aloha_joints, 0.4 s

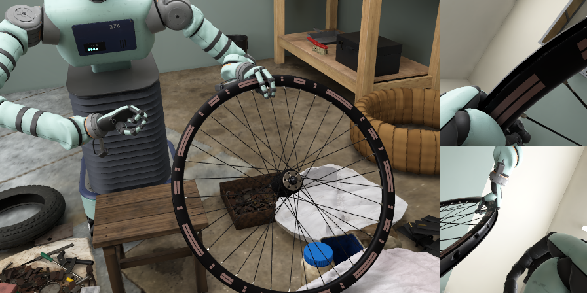R joints 86 45 -73 89 -109 -35 137, 672 64 688, 79 60 -11, -43 68 59, 0, tips 14 33 90, 16 42 91, 6 37 57. L joints 23 48 8 123 146 48 -129, 651 388 711, 81 18 -56, -54 -12 -83, 0, tips 11 -41 100, 18 -37 103, 2 -41 104. Torso joints 6. Camera 1664 35 1116, -87 19 -45, 24 97 -6
[0.410, 0.833, 0.136, 2.144, 2.546, 0.830, -2.259, 0.00, 0.011, -0.041, 0.100, 0.018, -0.037, 0.103, 0.002, -0.041, 0.104, 1.494, 0.789, -1.276, 1.558, -1.907, -0.610, 2.398, 0.00, 0.014, 0.033, 0.090, 0.016, 0.042, 0.091, 0.006, 0.037, 0.057, 0.006]

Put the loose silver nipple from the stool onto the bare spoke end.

[0.184, 0.771, 0.142, 2.237, 2.535, 0.778, -2.221, 0.00, 0.011, -0.033, 0.102, 0.020, -0.042, 0.106, 0.003, -0.042, 0.105, 1.259, 0.836, -1.041, 1.807, -1.503, -0.289, 1.851, 0.00, 0.015, 0.034, 0.089, 0.016, 0.040, 0.091, 0.006, 0.037, 0.057, 0.007]
